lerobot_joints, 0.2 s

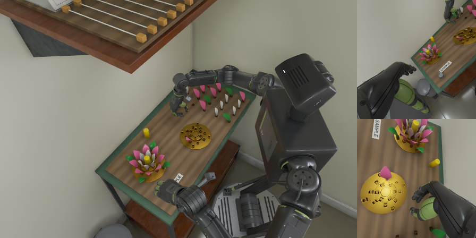R joints 35 55 -29 100 63 -98 4, 422 -351 137, -46 -18 -87, 81 33 -49, 20, tips 15 30 125, 24 64 126, 6 65 126, -9 40 66, -21 39 59. L joints 67 57 -46 113 84 -80 5, 461 201 310, 0 0 -100, -70 72 0, 96, tips 15 12 123, 21 -106 124, 4 -106 125, -13 -107 122, -28 -104 102. Torso joints 478. Base. Camera 409 547 1192, 3 -63 -78, -100 0 -4
{"right_j1.pos": 35.3, "right_j2.pos": 54.6, "right_j3.pos": -28.7, "right_j4.pos": 100.2, "right_j5.pos": 63.0, "right_j6.pos": -97.8, "right_j7.pos": 3.8, "right_grip.pos": 21, "right_thumb_x.pos": 15.0, "right_thumb_y.pos": 29.7, "right_thumb_z.pos": 124.9, "right_index_x.pos": 23.7, "right_index_y.pos": 64.2, "right_index_z.pos": 125.8, "right_middle_x.pos": 6.1, "right_middle_y.pos": 64.6, "right_middle_z.pos": 125.7, "right_ring_x.pos": -9.5, "right_ring_y.pos": 40.3, "right_ring_z.pos": 65.7, "right_little_x.pos": -21.1, "right_little_y.pos": 39.0, "right_little_z.pos": 59.3, "left_j1.pos": 66.6, "left_j2.pos": 56.9, "left_j3.pos": -45.8, "left_j4.pos": 113.3, "left_j5.pos": 84.2, "left_j6.pos": -80.2, "left_j7.pos": 4.6, "left_grip.pos": 100, "left_thumb_x.pos": 15.1, "left_thumb_y.pos": 12.0, "left_thumb_z.pos": 123.1, "left_index_x.pos": 21.1, "left_index_y.pos": -105.6, "left_index_z.pos": 124.2, "left_middle_x.pos": 4.0, "left_middle_y.pos": -106.2, "left_middle_z.pos": 125.3, "left_ring_x.pos": -12.5, "left_ring_y.pos": -106.9, "left_ring_z.pos": 121.5, "left_little_x.pos": -28.1, "left_little_y.pos": -104.4, "left_little_z.pos": 102.2, "t1.pos": 477.7, "forward.pos": 0.0, "left.pos": 0.0, "turn_left.pos": 0.0}

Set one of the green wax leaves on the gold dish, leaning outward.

{"right_j1.pos": 33.7, "right_j2.pos": 58.3, "right_j3.pos": -25.8, "right_j4.pos": 95.2, "right_j5.pos": 63.8, "right_j6.pos": -96.1, "right_j7.pos": 4.7, "right_grip.pos": 20, "right_thumb_x.pos": 15.1, "right_thumb_y.pos": 29.8, "right_thumb_z.pos": 124.9, "right_index_x.pos": 23.9, "right_index_y.pos": 63.7, "right_index_z.pos": 126.1, "right_middle_x.pos": 6.1, "right_middle_y.pos": 64.3, "right_middle_z.pos": 124.8, "right_ring_x.pos": -9.5, "right_ring_y.pos": 40.3, "right_ring_z.pos": 64.9, "right_little_x.pos": -21.5, "right_little_y.pos": 38.8, "right_little_z.pos": 58.6, "left_j1.pos": 66.6, "left_j2.pos": 56.8, "left_j3.pos": -45.8, "left_j4.pos": 113.2, "left_j5.pos": 84.2, "left_j6.pos": -80.2, "left_j7.pos": 4.6, "left_grip.pos": 100, "left_thumb_x.pos": 15.0, "left_thumb_y.pos": 11.9, "left_thumb_z.pos": 123.1, "left_index_x.pos": 21.1, "left_index_y.pos": -105.6, "left_index_z.pos": 124.2, "left_middle_x.pos": 4.0, "left_middle_y.pos": -106.2, "left_middle_z.pos": 125.3, "left_ring_x.pos": -12.6, "left_ring_y.pos": -106.9, "left_ring_z.pos": 121.5, "left_little_x.pos": -28.2, "left_little_y.pos": -104.3, "left_little_z.pos": 102.2, "t1.pos": 477.7, "forward.pos": -0.2, "left.pos": -0.1, "turn_left.pos": 0.0}
